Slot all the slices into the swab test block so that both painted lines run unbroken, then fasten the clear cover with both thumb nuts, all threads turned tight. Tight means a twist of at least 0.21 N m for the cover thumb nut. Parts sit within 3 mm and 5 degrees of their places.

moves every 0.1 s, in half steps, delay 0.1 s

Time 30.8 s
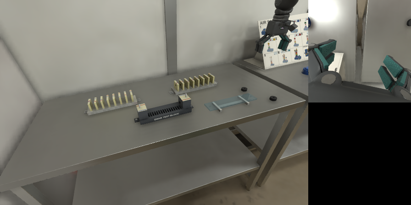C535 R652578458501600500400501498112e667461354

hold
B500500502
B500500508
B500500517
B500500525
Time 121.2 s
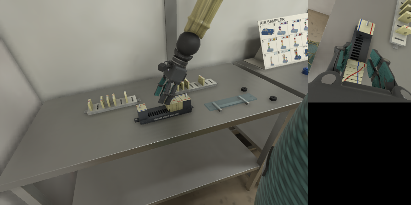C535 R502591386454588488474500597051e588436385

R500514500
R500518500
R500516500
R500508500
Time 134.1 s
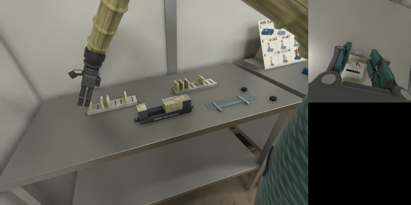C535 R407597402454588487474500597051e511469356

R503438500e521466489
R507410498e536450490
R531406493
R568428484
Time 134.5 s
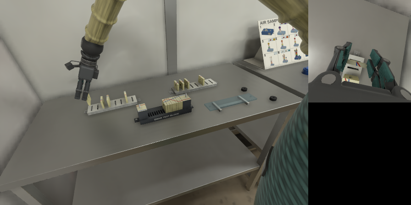C535 R409582402454588488475500597051e518459353

R596460478
R611484477
R617498477
R617502477
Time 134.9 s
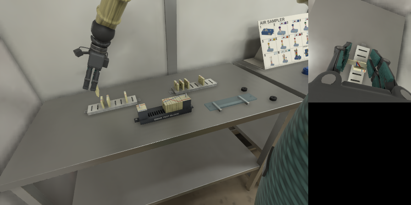C535 R427574398453588488475499597051e530447352

R617500477
R616500474
R616502474
R617502477
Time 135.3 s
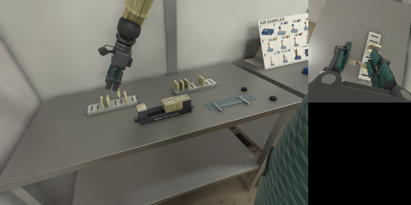C535 R456574392453587488475500597051e554433358

R617502477
R618502475
R615504476
R612508476
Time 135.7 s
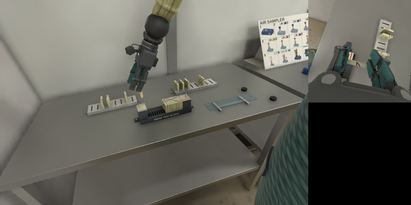C535 R478574388453587488475500597051e570428361

R588520482
R546534490
R515536497
R503520500501500498500
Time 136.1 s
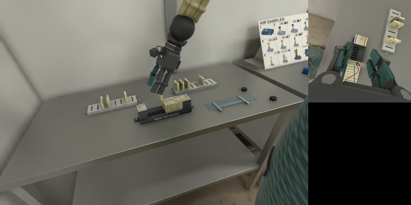C535 R497579384453588487474500597051e585428370

hold
hold
hold
R498514499
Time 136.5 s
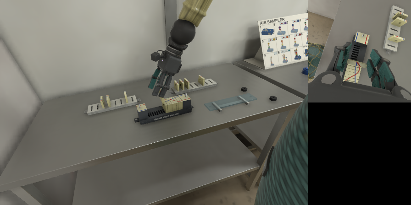C535 R497580384454588488474500597051e585428370

R501526498
R502534501
R502538501
R502534501
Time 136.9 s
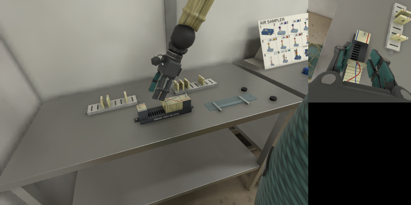C535 R497586384454588488474500597051e585433380

R503526500
R503514500
hold
hold
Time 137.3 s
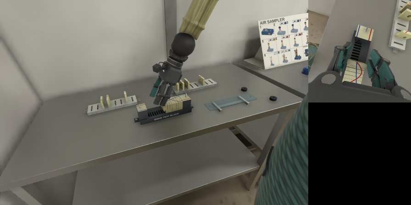C535 R497591385454588488474500597051e585437385

hold
R501500498
R501504498
R498510499
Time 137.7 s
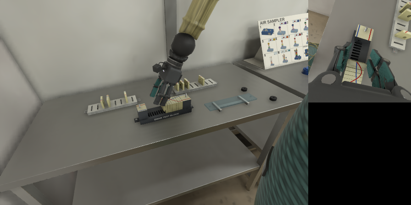C535 R497591384454588488474500597051e585437385

R498514499
R500518500
R500516500
R500510500
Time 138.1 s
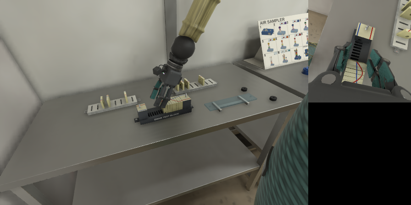C535 R497594385454588488474500597051e585439389

hold
hold
hold
R498500499500500500515
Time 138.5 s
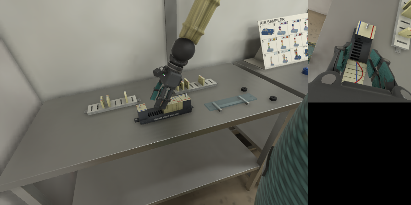C535 R497596385454588488474500597051e585441391

hold
hold
hold
R501496498
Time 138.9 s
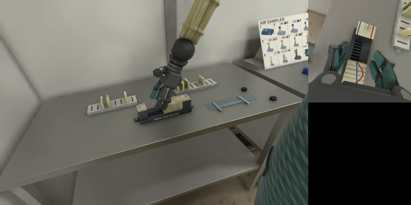C535 R497596384454588488474500597066e585441391

R502480501
R504464505
R515458532
R530464566
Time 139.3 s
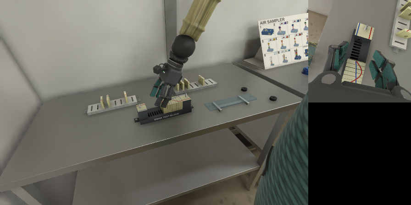C535 R498590386454588488474500597066e586435383

R538480591
R543496602
R546500604
R546500604
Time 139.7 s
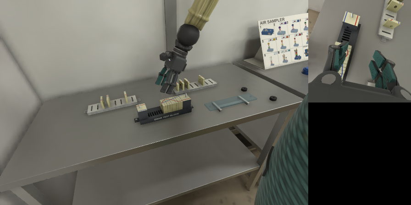C535 R507587406453588487474500597066e591434383

R545500601
R544506597
R531526575
R519546548
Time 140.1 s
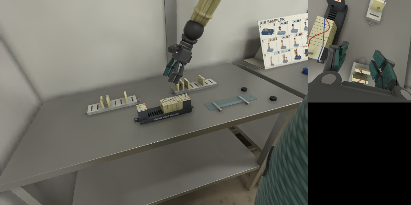C535 R517588428454588488474500597066e594439390

R508548522
R502538504
R500520497
hold
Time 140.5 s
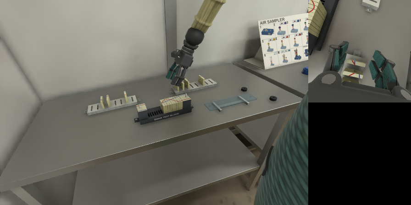C535 R518597432454588487474500597066e594444397

hold
hold
hold
R500500500500500500460
R500500497500500500460
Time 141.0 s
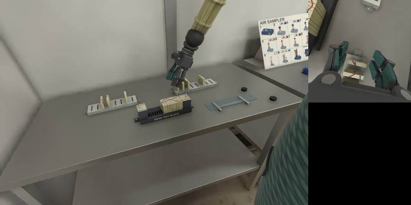C535 R518597432454588488474500597066e594444397

R500498497500500500460
R500498500500500500460
R500500500500500500490
R500500500500500500490
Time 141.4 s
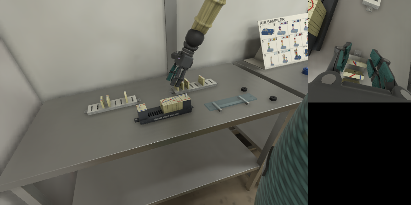C535 R519597432454588488474500597051e594444397

R498488499500500500490
R498470499
R499444494
R497416490
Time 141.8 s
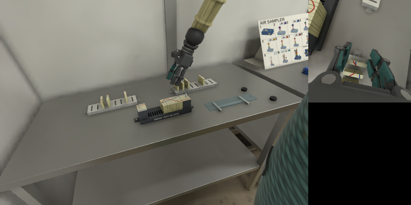C535 R518593432454588488474500597051e594440392

R486418469
R466446433
R452478409
R448494401
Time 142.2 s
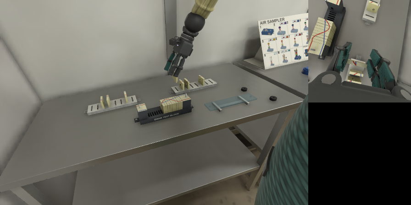C535 R513579422454588488475500597051e591430377

R449498400e486488472
R450498398
R452500399
R452500402
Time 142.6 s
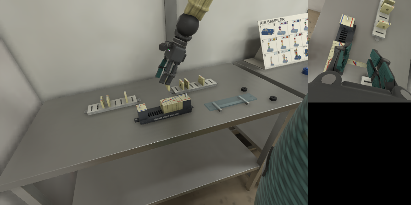C535 R502578400454588488475499597051e586428370

R459504420
R473512446
R486512472
R495506491
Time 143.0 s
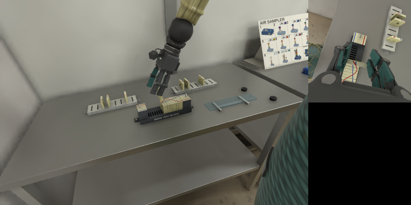C535 R495580384454588488474500597051e583428369

hold
hold
R500512500
R500526500
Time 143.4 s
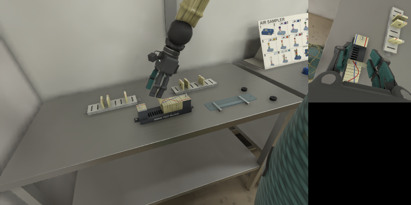C535 R494581384454588488474500597051e582429371

R502536501
R502538501
R501534498
R503526500
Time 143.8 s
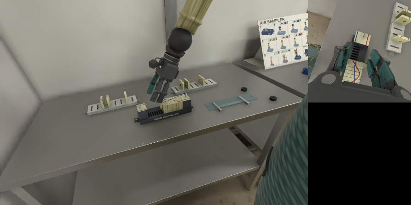C535 R494588384454588488474500597051e582434379

R503514500
hold
hold
hold
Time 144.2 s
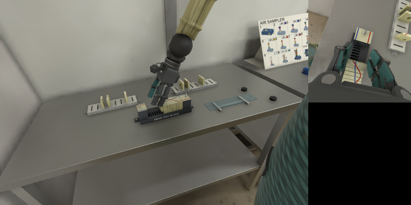C535 R495591384454588488474500597051e583437384

hold
R500504500
R500510500
R500514500
